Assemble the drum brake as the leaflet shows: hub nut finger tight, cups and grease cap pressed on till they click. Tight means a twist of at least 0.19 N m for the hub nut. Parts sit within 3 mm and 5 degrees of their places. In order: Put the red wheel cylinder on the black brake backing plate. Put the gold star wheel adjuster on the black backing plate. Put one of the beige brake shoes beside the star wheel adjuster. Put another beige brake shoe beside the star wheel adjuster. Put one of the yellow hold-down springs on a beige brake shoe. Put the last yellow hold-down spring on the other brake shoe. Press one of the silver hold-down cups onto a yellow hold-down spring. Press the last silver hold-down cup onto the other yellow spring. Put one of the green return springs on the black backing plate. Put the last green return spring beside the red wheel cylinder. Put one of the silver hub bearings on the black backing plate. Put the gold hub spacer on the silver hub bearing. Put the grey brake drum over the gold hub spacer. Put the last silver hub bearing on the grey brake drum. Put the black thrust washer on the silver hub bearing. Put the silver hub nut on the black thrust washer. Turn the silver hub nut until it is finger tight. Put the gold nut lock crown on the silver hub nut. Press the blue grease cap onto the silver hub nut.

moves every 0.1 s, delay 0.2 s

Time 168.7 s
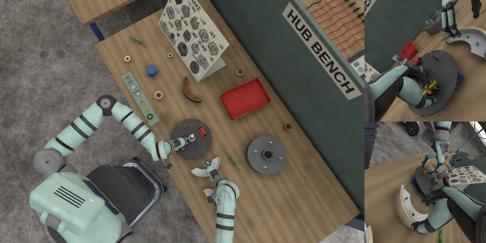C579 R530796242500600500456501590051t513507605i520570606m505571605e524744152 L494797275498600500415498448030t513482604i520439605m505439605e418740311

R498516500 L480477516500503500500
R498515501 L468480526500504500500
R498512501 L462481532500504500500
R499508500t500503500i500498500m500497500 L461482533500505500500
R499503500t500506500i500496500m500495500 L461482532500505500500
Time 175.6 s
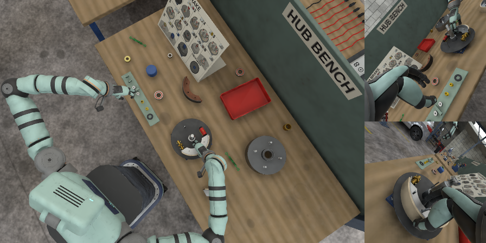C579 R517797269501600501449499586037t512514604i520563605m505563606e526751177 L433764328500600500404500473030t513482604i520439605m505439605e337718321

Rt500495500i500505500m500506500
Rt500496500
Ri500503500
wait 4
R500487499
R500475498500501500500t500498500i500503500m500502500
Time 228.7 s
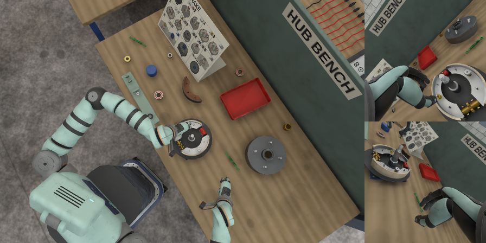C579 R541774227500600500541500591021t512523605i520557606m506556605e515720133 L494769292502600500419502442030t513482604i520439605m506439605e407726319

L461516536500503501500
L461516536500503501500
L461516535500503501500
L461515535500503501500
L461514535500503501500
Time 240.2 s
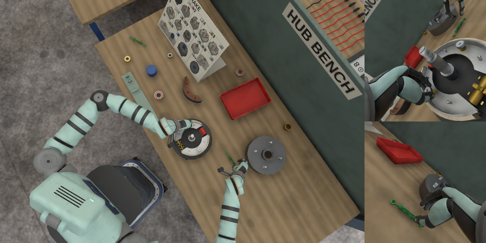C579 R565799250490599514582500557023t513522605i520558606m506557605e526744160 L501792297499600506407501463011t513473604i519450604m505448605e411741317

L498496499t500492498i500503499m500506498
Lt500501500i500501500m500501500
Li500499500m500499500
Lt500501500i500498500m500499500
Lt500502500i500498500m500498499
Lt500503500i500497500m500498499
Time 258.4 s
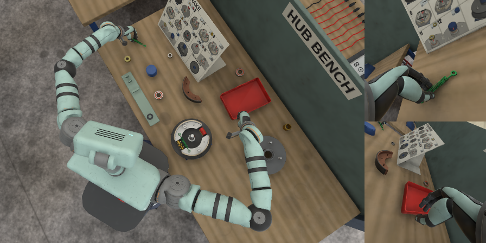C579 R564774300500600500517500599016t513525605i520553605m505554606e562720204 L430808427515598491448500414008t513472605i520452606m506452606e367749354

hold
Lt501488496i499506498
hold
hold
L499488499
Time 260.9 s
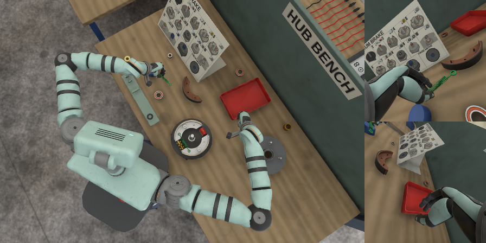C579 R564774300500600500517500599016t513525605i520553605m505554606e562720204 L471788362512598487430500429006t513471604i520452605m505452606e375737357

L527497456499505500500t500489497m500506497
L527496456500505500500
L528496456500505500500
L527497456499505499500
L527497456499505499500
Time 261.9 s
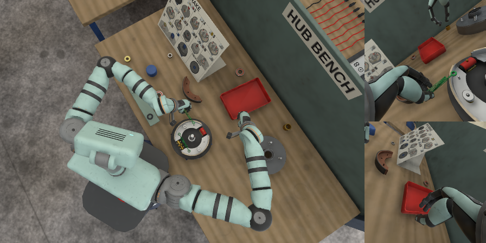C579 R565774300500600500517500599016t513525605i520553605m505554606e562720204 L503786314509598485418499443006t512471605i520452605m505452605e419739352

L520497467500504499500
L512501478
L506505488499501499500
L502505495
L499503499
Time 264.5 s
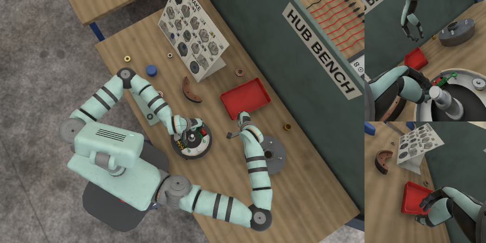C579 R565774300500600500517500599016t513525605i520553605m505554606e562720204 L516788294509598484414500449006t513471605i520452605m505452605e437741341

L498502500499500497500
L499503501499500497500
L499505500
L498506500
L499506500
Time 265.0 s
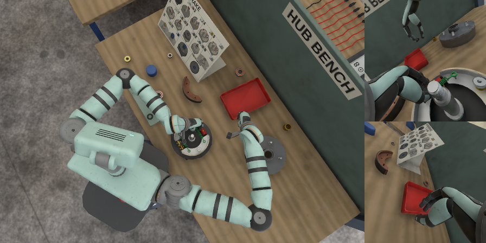C579 R565774300500600500517500599016t513525605i520553605m505554606e562720204 L516791294514597483414503449006t513471605i520452605m505452605e435744342

hold
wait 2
L498499499t501494498i499503499m500503499
Lt500499500i500501500m500501500
Lt500501500i500499500m500499500
Lt500501500i500498500m500498500
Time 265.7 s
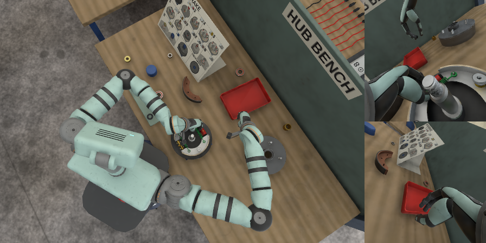C579 R565774300500600500517500599016t513525605i520553605m505554606e562720204 L516793294514597483414503449007t513472605i520452605m505452606e435746342

Lt500502500i500497500m500497500
Lt500502500i500497500m500497500
Lt500502500i500497500m500496500
hold
hold
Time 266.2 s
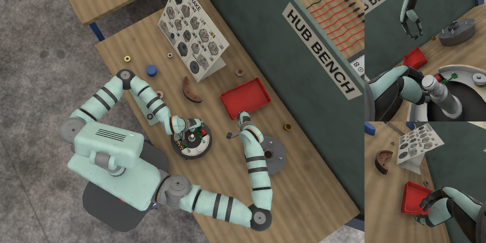C579 R565774300500600500517500599016t513525605i520553605m505554606e562720204 L516793294514597483414503449013t512475605i520449606m505449606e435747342

Lt500499500
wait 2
L499487500
L497477501t500501500i500498500m500499500e500482503
L489476509501501500500t500507500i500493500m500494500
L480481518502503501500t500513500i500488500m500488500
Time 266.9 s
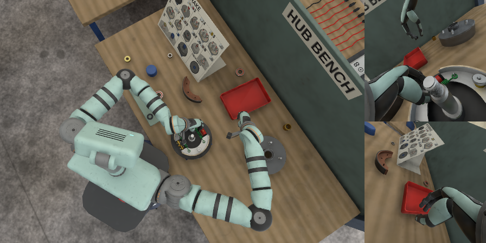C579 R565774300499600500517500599016t513525605i520553605m505554606e562720204 L516791294514597483414503449015t512475605i520447606m505446606e435745342

L471492526503504503500t500517500i500484500m500484500
L466502531504505503500t500517499i500484499m500484499
L464507534504505503500
L463508534504505503500i500494500
L463507533503505503500m500498500
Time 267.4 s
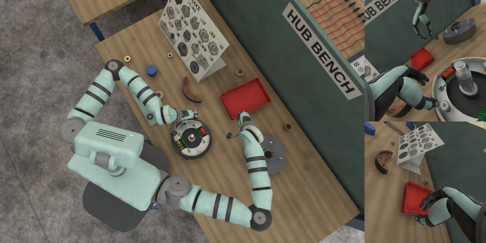C579 R564774300499600500517500599016t513525605i520553605m505554606e562720204 L502785307511599487411504455053t512493605i520428605m505428605e418739353

L463507534504505503500
L463508534504505503500
L463508534504505503500
L464507534504505503500
L465507533504505503500
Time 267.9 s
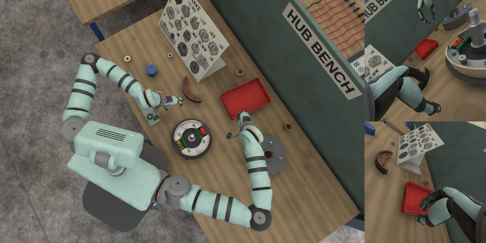C579 R564774300499600500517500599016t513525605i520553605m505554606e562720204 L483790326505600493407502464060t512497604i520424606m505424605e391740358

L468506529504504503500
L474506524503504502500
L483507515
L491508507501501501500
L496506502
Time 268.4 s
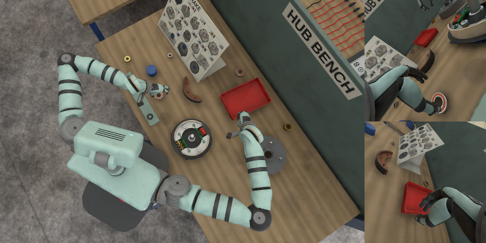C579 R564774300500600500517500599016t513525605i520553605m505554606e562720204 L467794342501600499404501472060t512497604i520424606m505424605e374738357

L499503500
hold
L499499499
L499499499
hold
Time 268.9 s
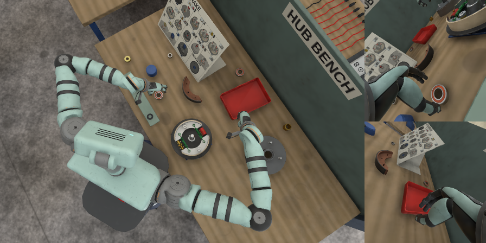C579 R564774300500600500517500599016t513525605i520553605m505554606e562720204 L465797344500600500404500473060t512497604i520424606m505424605e372739356

hold
L499506499
L499514499
L499517499
L499516499
L499513499
L499509499
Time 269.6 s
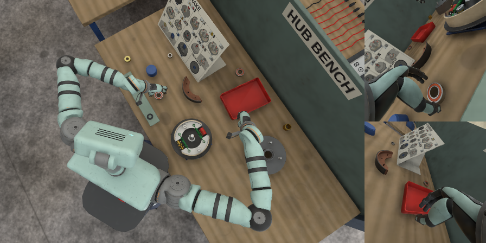C579 R564774300500600500517500599016t513525605i520553605m505554606e562720204 L465803344500600500404500473060t512497604i520424606m505424605e372743356

L499504499
hold
hold
Lt500495500i500502500m500503500
Lt500493500i500504500m500505500
Li500504500m500505500
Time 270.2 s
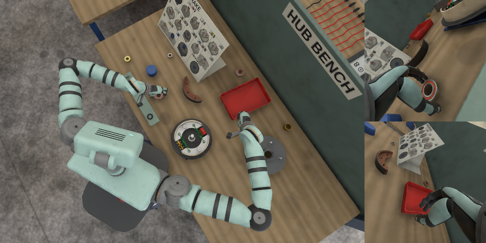C579 R564774300500600500517500599016t513525605i520553605m505554606e562720204 L465807343500600500404500473060t512497604i520424606m505424605e373747356

Lt500494500i500504500m500505500
Lt500495500i500504500m500505500
Lt500496500i500504500m500505500
Lt500496500i500505500m499500500
Lt500501500i500505500m500499500
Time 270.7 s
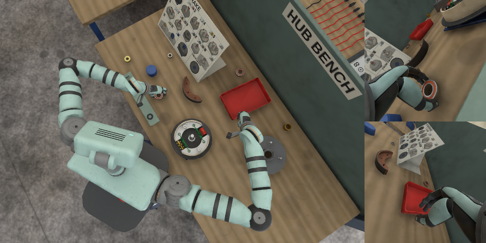C579 R564774300500600500517500599016t513525605i520553605m505554606e562720204 L465807343500600500404500473045t512489604i520431606m505432605e373747356

Lt500497500i500501500m500502500
Lt501488499i499505500m500507499
Lt502479497i499508499m500510498
L499499500t502477495i499510498m500511497
Lt502477495i499512498m500512497
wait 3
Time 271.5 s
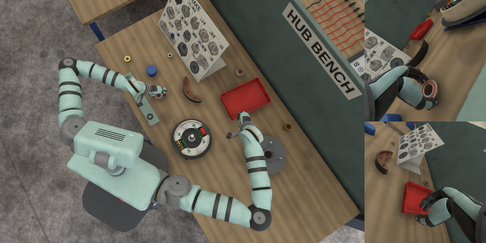C579 R564774300500600500517500599016t513525605i520553605m505554606e562720204 L465807344500600500404500473041t513487605i521433605m505433605e372747356

R510502499500504500500t500495500i500506500m500505500 L499488499
R522506499500509500500t500489500i500512500m500511500 L500476498
R534509498500514499500t500486500i500515500m500514500 L504469492500503500500
R542511498500517499500i500510500 L510466485500507500500e512477504
R545512498500518500500 L518469475500512500500
R547513498500519499500 L525474466500515500500
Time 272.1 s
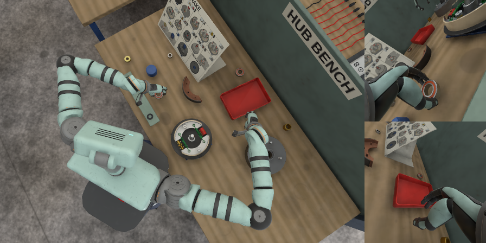C579 R576777300500600499532501595039t513514605i520566605m505565606e563721205 L466798341500600500403500476041t513487605i521433605m505433605e373742357

R547513498501519499500 L527477462500517500500
R547513498501519499500 L527477462500518500500
R546512498500519499500 L526477462499517500500
R546512499500519499500 L526477462499517499500
R546512499500519498500 L526477463500518499500
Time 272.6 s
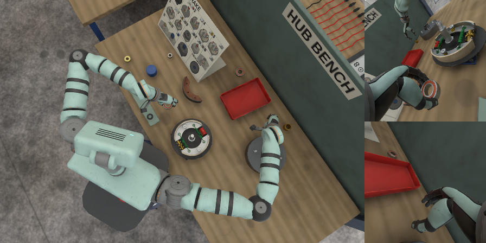C579 R602785299499600500563501578045t513510605i520568605m505568606e565727210 L481784323499600501400499506041t513487605i521433605m505433605e390733358

R546512499500518498500e503515528 L526477463500518500500
R542511499500517498500 L526477462499517500500
R537509499500515498500 L526476462499517499500
R526506499500512499500 L526477462500517499500
R515503499500508499500 L525478463500517499500
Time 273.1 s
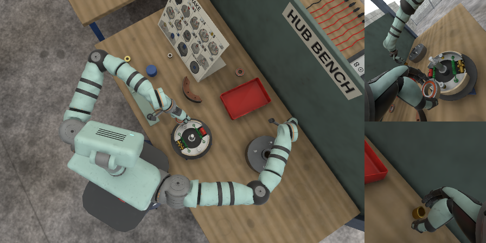C579 R627793298499600500585501553046t513510605i520568605m505569606e567735223 L496773302499600500408499538041t513487605i521433605m505433605e412727354

R508500499500504498500 L522485467500515499500
R504499500500502498500 L518494473499512499500
L510503484499507499500
L502508494500503499500
L499507499
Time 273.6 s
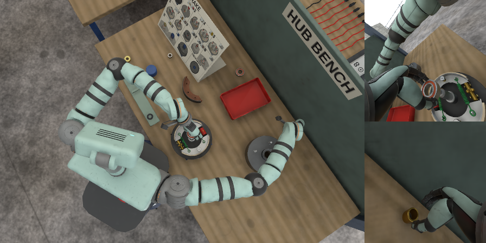C579 R635795298500600500590500544046t513510605i520568605m505569606e567740231 L509767284500600500422500563041t513487605i521433605m505433605e433726344

L498504500
hold
hold
hold
L499499500
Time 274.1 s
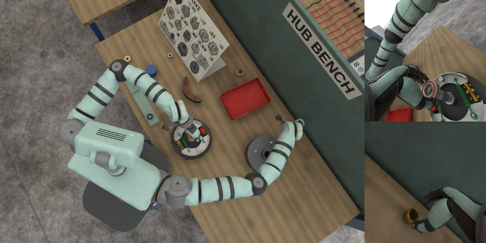C579 R635795298500600500590500544046t513510605i520568605m505569606e567740231 L509769284500600500422500563041t513487605i521433605m505433605e433727344

hold
hold
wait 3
R497497500
hold
hold
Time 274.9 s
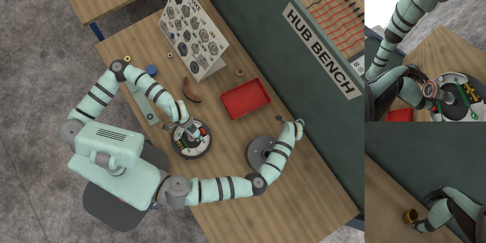C579 R635795298500600500590500544046t513510605i520568605m505569606e567740231 L509769284500600500422500563041t513487605i521433605m505433605e433728344

R498497499
Lt500478495
L498499499
L498505499
L498511499501500500500
L498515499
L498516499
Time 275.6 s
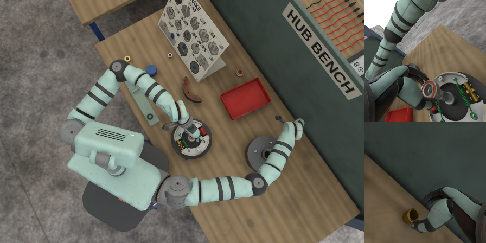C579 R634795298500600500590500544046t513510605i520568605m505569606e567739230 L509772284500600501422500563041t511487604i521433605m505433605e434729344

L498516499
L498516499t503478495
L498519500
L498521500
L498518499
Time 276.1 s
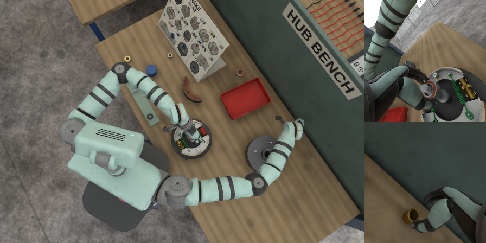C579 R634795298500600500590500544046t513510605i520568605m505569606e567739230 L509780284500600501422499563041t512487604i521433605m505433605e434734344

L499513499
L499509499
L498506500
L498503500
hold
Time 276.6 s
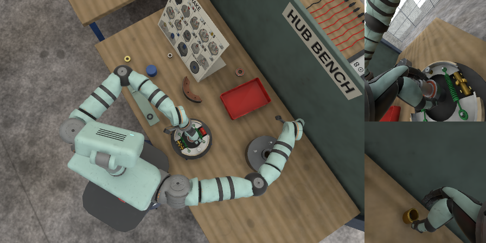C579 R634795298500600500590500544046t513510605i520568605m505569606e567739230 L509790284500600501422499563041t512487605i521433605m505433605e434741344

hold
Lt501483497i499509499m500509499
Lt500494500i499503500m500503500
Lt500501500i500499500m500499500
Lt500501500i500499500
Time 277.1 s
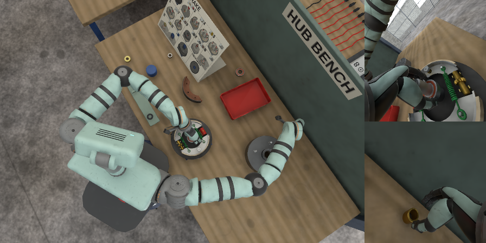C579 R634795298500600500590500544046t513510605i520568605m505569606e567739230 L509791284500600501422499563041t512487605i521433605m505433606e434742344

Lt500501500i500498500m500498500
Lt500502500i500498500m500498500
Lt500506500i500495500m500494500
Lt500506500
Lm500497500
hold
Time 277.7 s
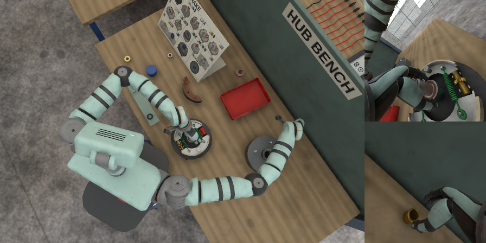C579 R634795298500600500590500544046t513510605i520568605m505569606e567739230 L509791284500600501422499563049t512491605i521429605m505429606e434742344

Li499500500
Lt501500500
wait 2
R498505499 L499487500
R498513500 L499475500
R498515500 L498467499
R498515499 L497464500
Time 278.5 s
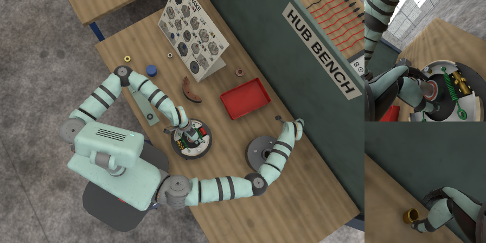C579 R634797298500600500590500544046t513510605i520568605m505569606e567741231 L509787284500600501422499563056t513495605i520427605m505426606e434738344

R499511499 L494462505500498500500
R498508499t500504500i500497500m500497500 L488463512500495500500
Rt500507500i500495500m500495500 L478472523500490500500
Ri500495500m500494500 L470483532500487500500
R498498500t500505500i500495500m500494500 L465491538499485500500
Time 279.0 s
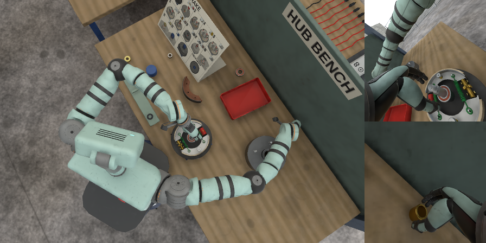C579 R635805298500600500590500544042t513512605i520567605m505567606e566744232 L505769288500600501419499558056t513495605i520427605m505426606e427725348

Rt500504500i500495500m500494500 L464496540499484501500
Rt500504500i500495500m500494500 L464498541500483501500
Rt500500499i500495500m500500499 L463498541500483501500
Rt500504499i499499500m500497499 L463498541500483501500
Rt501512497i499497499m500494498 L463498541500483501500
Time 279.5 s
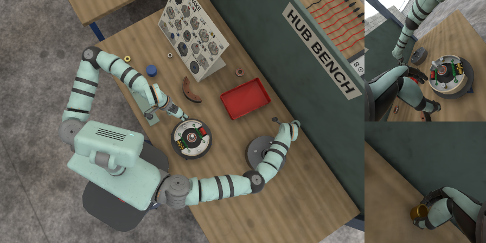C579 R634805298500600500590500544030t513518605i520560605m505560606e566744232 L489766307500600501406500535056t513495605i520427605m505426606e405721356

Rt501518496i499494499m500491498 L463498541500483501500
Rt501514497i499495499m500493498 L463498541500484500500
Ri499494499 L463498541500484500500
Rt500514497 L463498541500483501500
Ri499493498m500492497 L463498541500483501500
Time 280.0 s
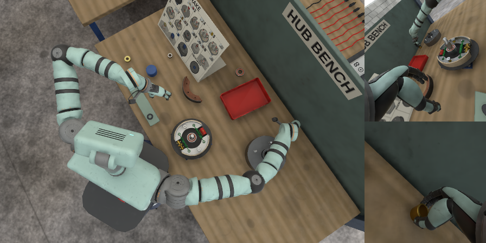C579 R634805298500600500590500544028t513519604i520560605m505559606e566744232 L469765330501600500400501504056t513495605i520427605m505426606e376719356

L463498541500483501500
Rt501515496 L463498542501483501500
Rt501516496 L463498541501483501500
L465498540500484500500
L467498536500485500500
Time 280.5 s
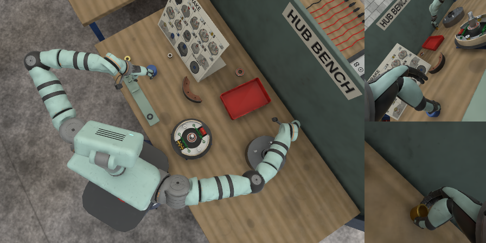C579 R634805298500600500590500544028t513519604i520559605m505559605e566744232 L448764355500600500405500469056t513495605i520427605m505426606e350717345

Rt501517496 L474498528500488500500
Ri499493499 L482498519501492500500
Rm500491497 L491498509501496501500
Rt501517495i499492498
Rt501518495
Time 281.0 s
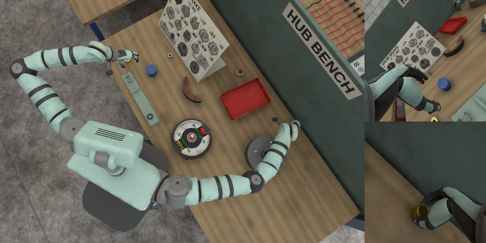C579 R634805298500600500590500544028t513519604i520559605m505559605e566744232 L435764371501600500414500450056t513495605i520427605m505426606e343716340

L499499499
R498495499i499491498 L499498499
R498486499 L499490499
R499475499 L499479499
R497467499 L499468499
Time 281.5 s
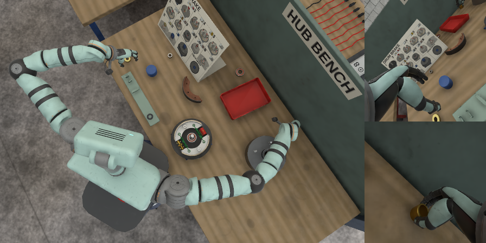C579 R634804298500600500590500544027t513519604i520559605m505559605e566743232 L435763371500600500414500449056t513495605i520427605m505426606e343716340

R493464500500498500500 L499461499
R479469503501495501500 L499457499
R465476505500491501500 L499456499
R455483506500488500500 L499458500
R449490507500487500500 L499463500
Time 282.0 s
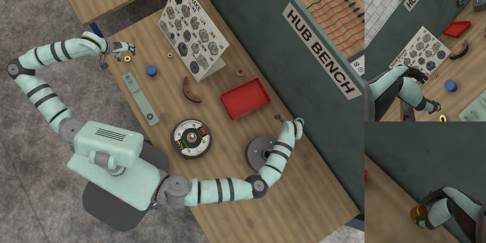C579 R630789299500600500588500547027t513519604i520559605m505559605e567737227 L435746371500600500414500449056t513495605i520427605m505426606e344712339

R447493508500486501500e498488486 L499472499e506491501
R447494508500486501500e498488489 L499481499
R447494508500486501500 L499489499
R447494508500486501500
R447494508500486501500
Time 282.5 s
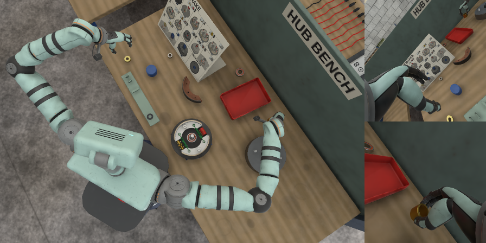C579 R604784303501600500575499567027t513519604i520559605m505559605e566729216 L435729371500600500414500449056t513495605i520427605m505426606e347707339

R447494508500486501500
R447494508499486501500 L499499500
R447494508499486501500
R446493508500486501500
R446493508500486501500
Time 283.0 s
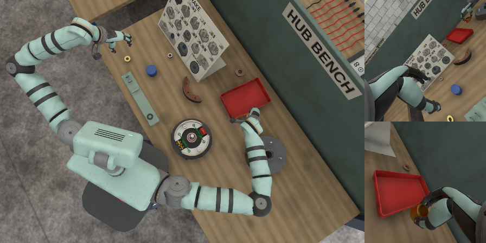C579 R573781309501600500553500585027t513519604i520559605m505559605e566727215 L435729371500600500414500449056t513495605i520427605m505426606e347707339

R447494508500486501500
R448494508500486501500
R448494508500486501500
R447494508500486501500
R447494508500486501500e499505531
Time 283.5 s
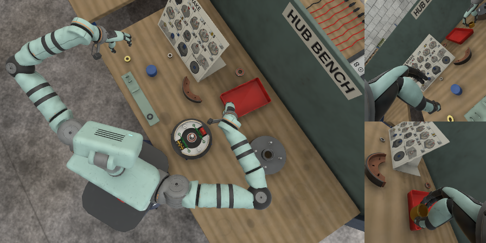C579 R544778313501600500529500596027t513519604i520559605m505559605e567729224 L435729371500600500414500449056t513495605i520427605m505426606e347707339

R448493508500486501500e498503532
R448493507500486500500
R448493507500486500500
R448494507500486501500
R448493507500487501500
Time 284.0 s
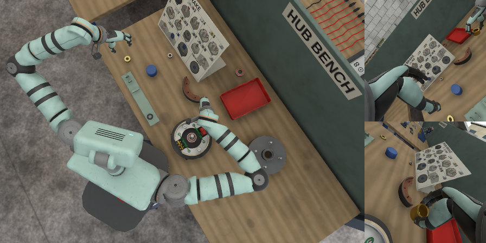C579 R519776318501600500506500600027t513519604i520559605m505559605e566731238 L434729371500600500414500449056t513495605i520427605m505426606e347707339

R449493507500487501500
R449494507500486500500
R448494507501486500500
R448493507501486501500
R449493507500486501500
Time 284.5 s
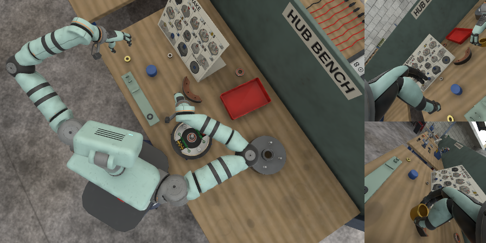C579 R490773323501600499480501598027t513519604i520559605m505559605e558732261 L434729371500600500414500449056t513495605i520427605m505426606e347707339

R449493507500487501500
R449493507501487501500
R449493507501486501500
R449493507501486501500
R449493507501486501500
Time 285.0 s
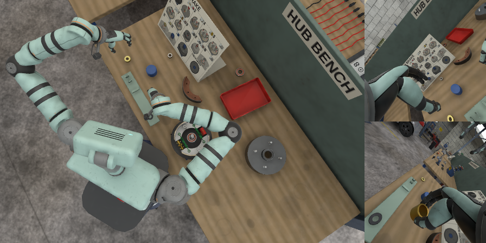C579 R462771327501600500455501589027t513519604i520559605m505559605e542731281 L434729371500600500414500449056t513495605i520427605m505426606e347707339

R450493508501487501500e460506523
R450494508500487501500
R452494507500487501500
R456493506501488501500
R466494505501491501500
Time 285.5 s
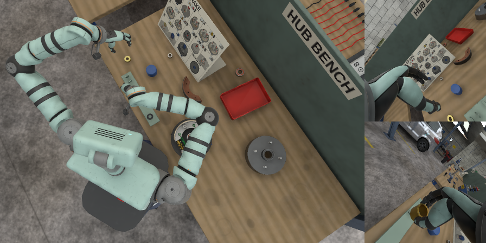C579 R431768333501600499432501573027t513519604i520559605m505559605e515732297 L434729371500600500414500449056t513495605i520427605m505426606e347707340

R478496503501494501500
R490497501501497501500
R498497500t502518495
R501497499501500501500
R501498499
